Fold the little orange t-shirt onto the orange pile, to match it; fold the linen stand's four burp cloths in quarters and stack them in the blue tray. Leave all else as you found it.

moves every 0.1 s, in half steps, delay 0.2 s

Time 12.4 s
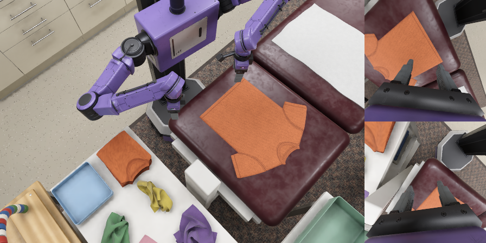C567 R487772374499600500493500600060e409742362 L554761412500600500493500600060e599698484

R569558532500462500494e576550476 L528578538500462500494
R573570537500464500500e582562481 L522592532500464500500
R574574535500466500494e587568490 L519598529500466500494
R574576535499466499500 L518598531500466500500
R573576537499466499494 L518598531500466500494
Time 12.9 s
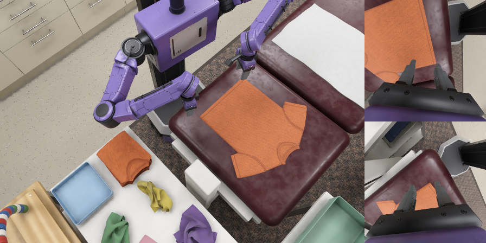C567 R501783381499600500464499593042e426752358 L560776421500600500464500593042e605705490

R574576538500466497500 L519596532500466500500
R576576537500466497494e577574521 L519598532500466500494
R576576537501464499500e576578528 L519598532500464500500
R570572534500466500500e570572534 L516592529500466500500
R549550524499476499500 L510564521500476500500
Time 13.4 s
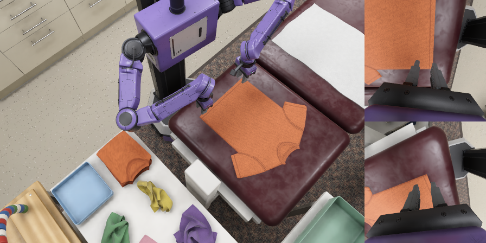C567 R517799388499600500442499581030e443766360 L564797427500600500442500581030e610715493

L506532511
hold
R500502500
hold
hold
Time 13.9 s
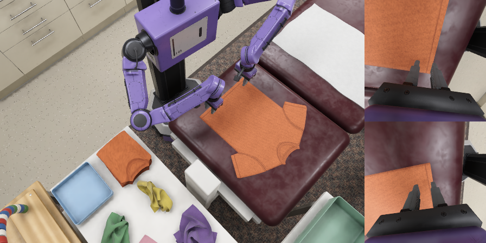C567 R525807392500600500431500573030e449772363 L566807430499600500431500573030e611718493

R500526500 L500528500
R500550500 L500550500
R499552499e489538520 L500552500
R500536500 L500534500
R500518500 L500518500
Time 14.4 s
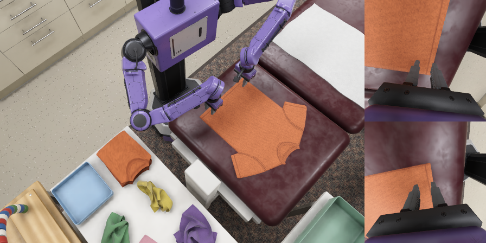C567 R525812392500600500431500573030e448776365 L566812430500600500431500573030e611721491

R500512500 L499512501
hold
hold
L500502500
hold
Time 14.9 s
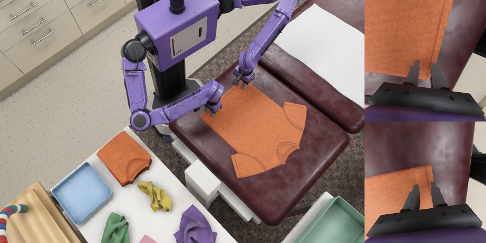C567 R525816392500600500431500573030e447779367 L566816430500600500431500573030e611722489

hold
hold
R504504496 L506504494
R508506491 L508506491
R508506491 L508506491
hold
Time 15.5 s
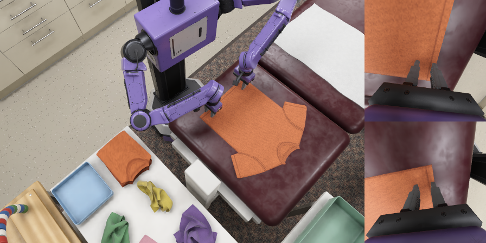C567 R526817391500600500431500573030e448779367 L567817430500600500431500573030e612722489

hold
hold
R499504501 L500502500
R500506500 L500504500
hold
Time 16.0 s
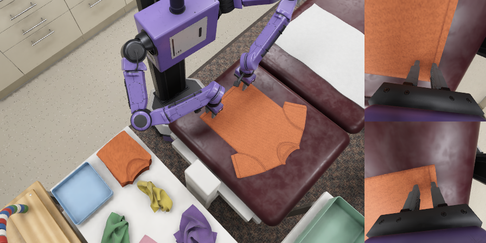C567 R527817391500600500431500573030e448779367 L568817429500600500431500573030e612722489

L500502500
hold
hold
R500504500 L500504500
R500506500 L500506500
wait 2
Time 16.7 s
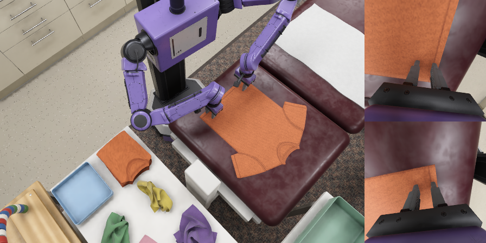C567 R527818391500600500431500573030e448780367 L568818429500600500431500573030e612723488

hold
R500502500 L500504500
R500506500 L500506500
hold
hold
hold
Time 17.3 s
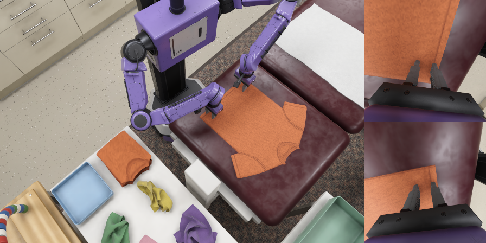C567 R527819391500600500431500573030e448780368 L568819429500600500431500573030e612723488

R500504500 L500504500
R500506500e499510507 L500506500
L500506500
R500506500
hold
hold
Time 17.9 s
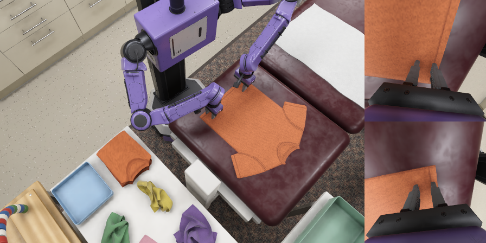C567 R527819391500600500431500573030e447781368 L568820429500600500431500573030e612723488

R497504503 L497504503
R493504507 L494502506
R488504513 L488502513
R481502520 L481502520
R476502525 L476502525
R475504526 L476502525
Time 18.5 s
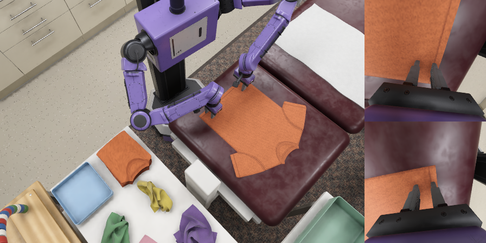C567 R525819392500600500431500573030e446781368 L566820431500600500431500573030e612723488

R476504525e486506503 L476502525
R476504525501500501500e486506503 L476502525
R476502525e486506503 L475502526
R476502525 L475502526
R475504526 L475502526
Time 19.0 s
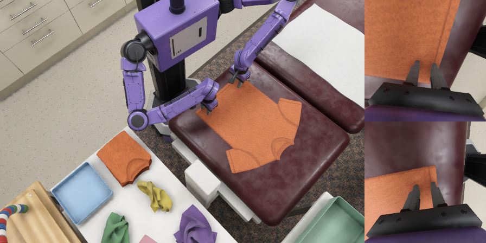C567 R520819397500600500431500573030e443781368 L561819436500600500431500573030e612723489

R475504526 L476502525
R475502526 L476502525
R476502525 L476502525
L483502517
R492502509 L492502511
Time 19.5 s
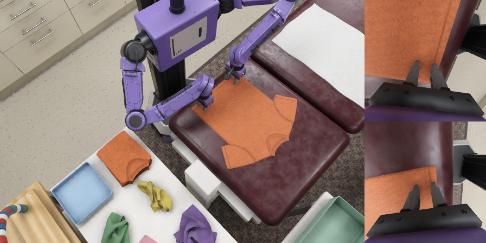C567 R515819403500600500431500573030e441781368 L556819441500600500431500573030e612723489

hold
hold
hold
R502484504e508496497 L506486500
R504466507e518486490 L507480498
R507466507 L507482498
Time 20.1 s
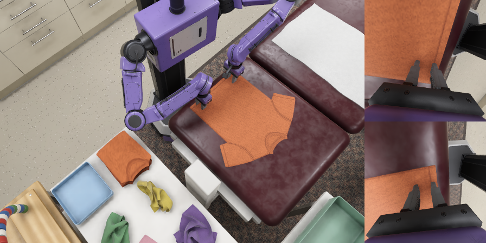C567 R514819404500600500431500573030e441780367 L555819442500600500431500573030e612723489

R504480504
hold
hold
hold
R510494510500500500506 L528486480501500499506
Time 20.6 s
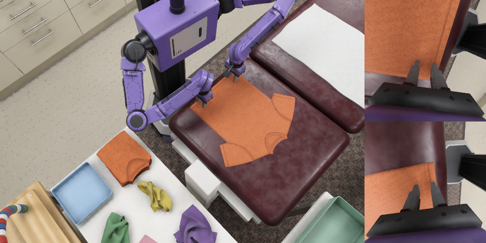C567 R515815405500600500431500573030e443778366 L556817442500600500431500573030e612722491

R523490522 L559474462
R538488536 L588472454500492500500
R548492546e571498510 L600480462500484500500
R555494553e578502517 L605486471500476500500
R556494557e578502522 L607486472500474500500
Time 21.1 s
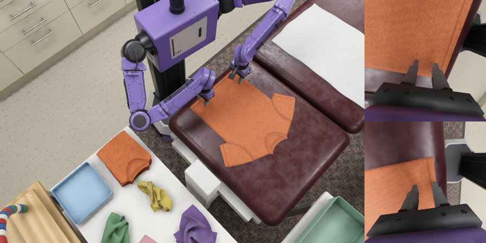C567 R519813408500600500431500573036e451777366 L566813436500600500430500571036e612721497

R555494555e577498524 L607488472500474500500
R555492555e574498527 L607488472501474499500
R556494554e574496529 L606488474500474497500
R556492554e571496532 L606488474500474497500
R556494554e567496537 L606488474499474499500
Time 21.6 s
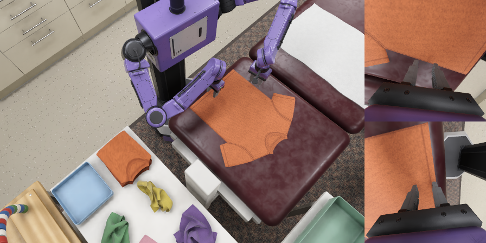C567 R531812420499600500431499573036e468777371 L589811430499600501418499557036e612722503

R556494557500500497500e566496541 L604490472500476500500
R562502562e568500551 L591502465501476499500
R569510569e569506564 L578516459501478499500
R575516572e570508575 L567524453500478497500
R578518575e565508582 L565528452499478499500
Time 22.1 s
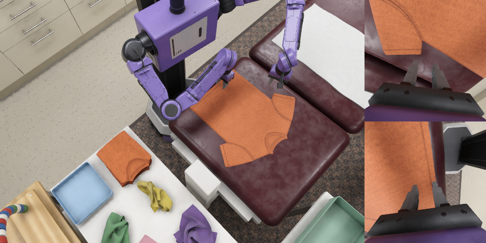C567 R544811432500600500431500573036e484776381 L611809424500600501409499540036e612722499

R578518575e561506586 L563528452499478499500
R574518571e553504587 L560528455499480499500
R552514550 L540520467499486499500
hold
hold
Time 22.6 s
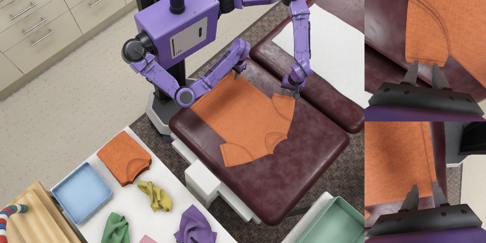C567 R561815448499600500431500573036e497776398 L624815414500600501403499526036e612726488

hold
hold
hold
R500508500 L500508500
R500516500 L500514500
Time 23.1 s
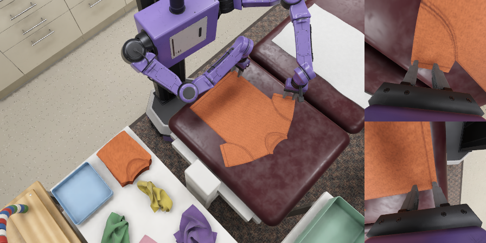C567 R562816450500600500431500573036e497777399 L626816412500600501403500524036e612726487

R500522500 L499520501
R500522500 L499522501
R501516499
R504508496500500500494 L500508500500500500493
R504502493
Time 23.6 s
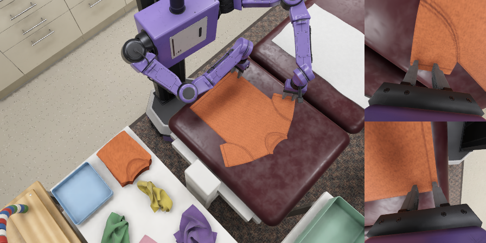C567 R563819450500600500431500573036e496778400 L626819412500600501403500524036e612728486

R507504493500500500493 L500504500500500500494
R507504493e499506504
R507502493500500500494 L500502500500500500494
R507502493
R507504493500500500494 L500502500500500500494
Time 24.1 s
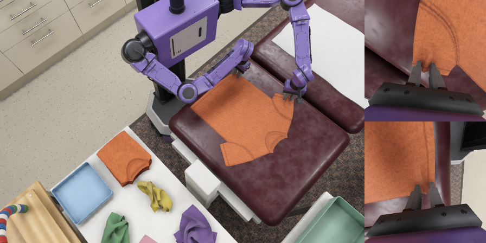C567 R564819448500600500431500573018e496778400 L625819412500600501403500524017e612728486

R507504493
R507502493500500500494 L501504501500500500494
R504502493500500500494 L501504501500500500494
R506502494
hold
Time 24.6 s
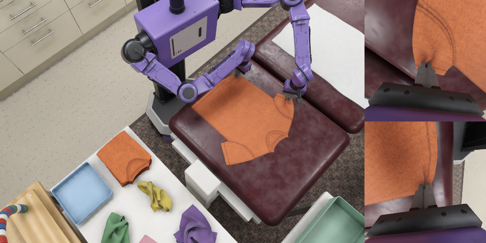C567 R565819447500600500431500573005e497778400 L625819412500600500403500524004e612728486

hold
R501504499500500500490
hold
hold
R499492499504500496500 L500480497503500494500
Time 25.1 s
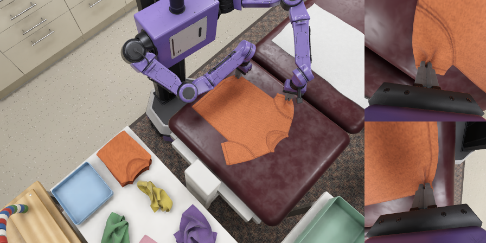C567 R565819447500600500431500573004e497778400 L625819412500600500403500524004e612728486

R497482497508500491500 L497458494504500490500
R494474494511500488500e480512478 L490442487505500486500
R491470492511500488500e477514478 L481436482505500483500
R488472489511500488500 L474438475505500483500
R487474488511500488500 L468442470505500483500
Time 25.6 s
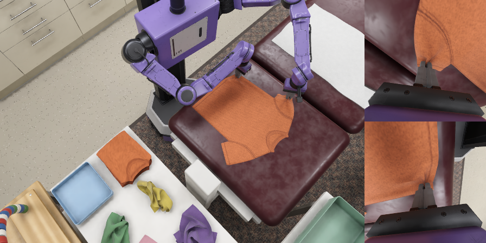C567 R565816446506600506431500573004e494779397 L624812411507600503403506524004e611723485

R484476485511500488500 L464446463507500484500
R480476481511500488500 L457450459507500484500
R478478479511500488500 L451454453507498484500
R475480476511500488500e457522473 L447460449505498483500
R475484476511500488500e453526477 L444466446505500483500
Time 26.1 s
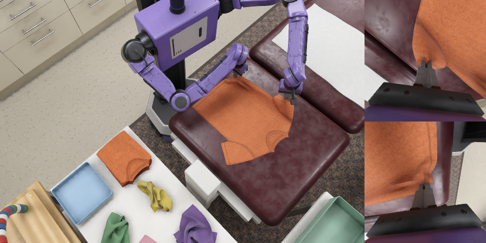C567 R561810443515598514431500573004e487782390 L616800403519598507405517524004e606715477

R474486475512500487500e450526477 L441472443504500484500
R473488474514500488500e447524477 L439478439505500486500
R471490472513500490500e444524480 L436484436505500486500
R472494471511500488500 L436492436505500483500
R471498472511500488500 L435498438505500483500
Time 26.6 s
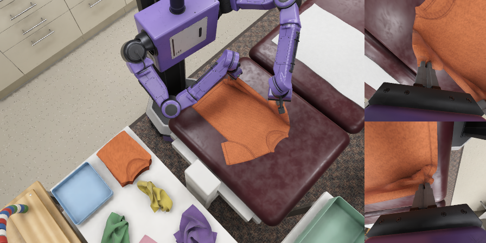C567 R555807437524595522431500573004e476788385 L603794391531595511407527525004e597711462

R473502474511500488500 L436504439505500483500
R473504474511500488500e438526493 L436512439504500484500
R474508475511500488500e436528500 L439520442504500484500
R475510476511500488500e435528504 L442526445504500484500
R477512478511502488500 L448532450505500483500
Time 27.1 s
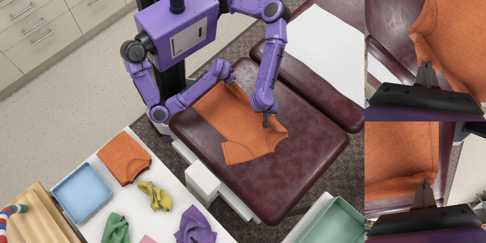C567 R549808431532590530431500573004e463793383 L590795378542590515411537526004e583714445

R478514479511500488500 L451538453505500483500
R483518481511500488500 L457542459505500483500
R484520485511500488500 L464548463504502484500
R487522488508500491500 L471552470503502489500
R488524489506500494500e461516515 L475556476
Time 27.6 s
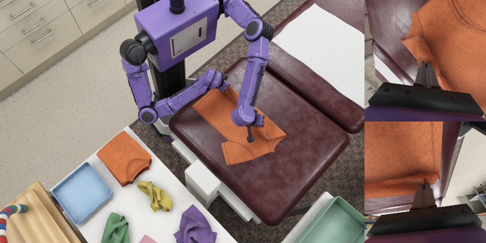C567 R545811427540584537431500573004e449797384 L580804368552583519416547527004e567724433

R491526492 L483558483
R496526496 L488556489499500499500
R497518497 L494540494
hold
hold
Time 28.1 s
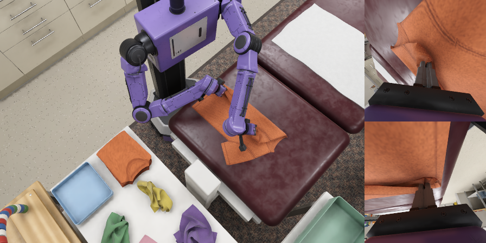C567 R543816425542582539431500573004e444800387 L576815364555581519417549528004e560736429

L500502500
hold
hold
Re500490486
R501500501e501468459
Re503446433
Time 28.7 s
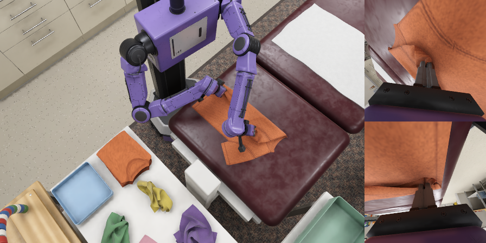C567 R543816425542582539431500573004e443799386 L576816364555581519417549528004e560736429

Re504432424
Re505426425
Re508422431
Re511418436
Re514416442
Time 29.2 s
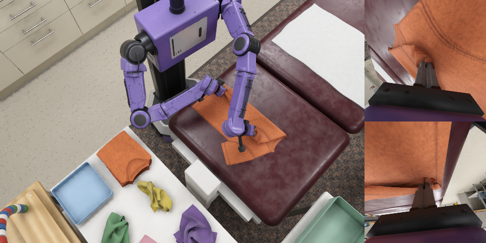C567 R543816425542582539432500573004e444786372 L576816364555581519417549528004e560736429

Re519414449
Re520414456
Re519424466
hold
hold
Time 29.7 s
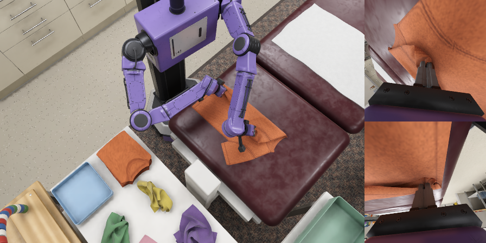C567 R543816425542582539431500573004e448768361 L576816364555581519417549528004e560736429

R500502500
hold
hold
R504494504503500497500 L507482507
R509486508506500494500 L513464512
R513480512507500493500 L520450517
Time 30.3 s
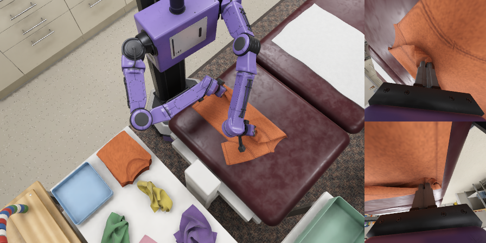C567 R543816425542582539431500573004e449765360 L576815364555581519417549528004e560736429

R514478514507500493500 L520446519
R513476515507500493500 L522446521
R514476514507500493500 L520446519
R514476514508500491500 L520446519
R514478514508500491500 L520446519
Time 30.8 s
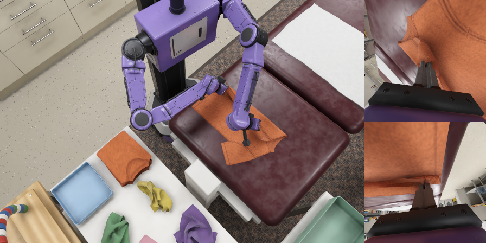C567 R546811428546577543431500573004e449766360 L580804368555582519417549528004e567724433

R515480517508500491500 L526452525
R517482519508500491500 L529458528
R520484519508500491500 L533464532
R523484519508500491500 L535466533
R523484519508500491500e511514508 L535468533
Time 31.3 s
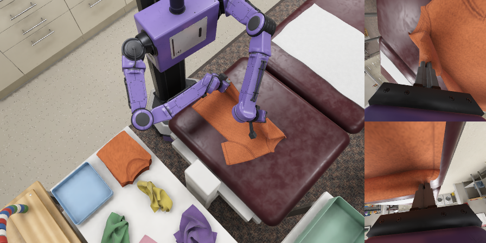C567 R550807432551572548431500573004e451767361 L586794373555582519417549528004e572715438

R522484521508500491500e510516510 L535466533
R519484521508500491500e510516510 L533468532
R520486519507500493500e511514508 L535470533
R520494519506500494500 L536480535
R519504518 L538492536
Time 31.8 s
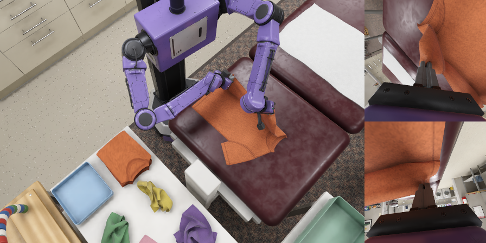C567 R554804436555565552431500573004e453769362 L593788380555582519417549528004e579708445

R516512518 L538502536
R517514517 L538506536
R517512517 L538506536
R517512517 L536506535
L526504525
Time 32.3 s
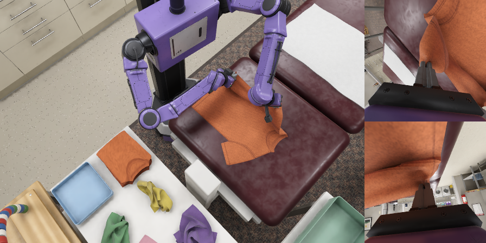C567 R558805439556564553431500573004e458772364 L601787388555582519417549528004e585705452

hold
hold
hold
hold
hold
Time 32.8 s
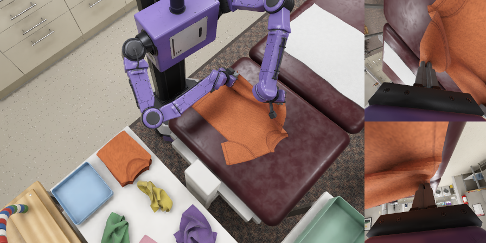C567 R560806441556564553431500573004e459772365 L605788391555582519417549528004e587705455

hold
hold
R504500507 L512502511
R510500513 L523504522
R516500518 L533504532
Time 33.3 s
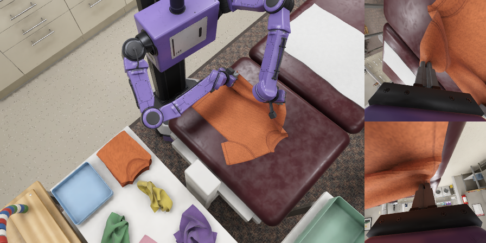C567 R560806441556564553431500573004e460772365 L605788391555581519417549528004e587705455

R519500518e521508512 L536504535
R517500519 L536504535
R513498515 L529504530
R502496504503502497500 L510498510
R489492492504502496500 L487492488
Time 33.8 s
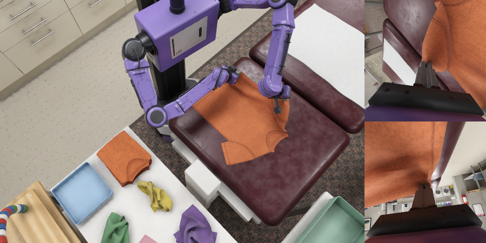C567 R563806445556564553431500573004e464773367 L612789398555582519417549528004e592704461

R478488482506500494500 L468486470
R473486477507500493500 L460484464
R473486477507500493500 L458484463
R474486478507500493500e455504490 L461486463
R480492481e460504492 L461496463
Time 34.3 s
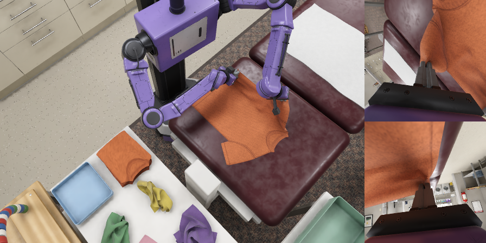C567 R560804442559560555432500573004e457773365 L607786393555581519417549528004e589703457

R481498482 L460506461
R483504483 L458512460
R483506483 L458516460
R481506485 L458516460
R481508485 L458518460
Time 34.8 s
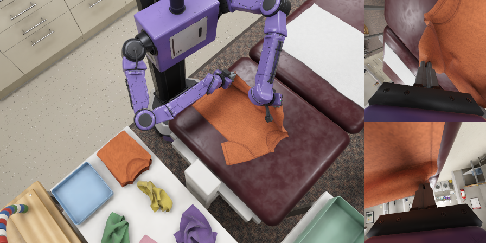C567 R555804438560557556432500573004e450773364 L598787385555581519417549528004e582706449

R484510485 L460524461
R486512486 L462532464
R487512488 L465540467
R488512489 L465542467
R488512489 L465544467
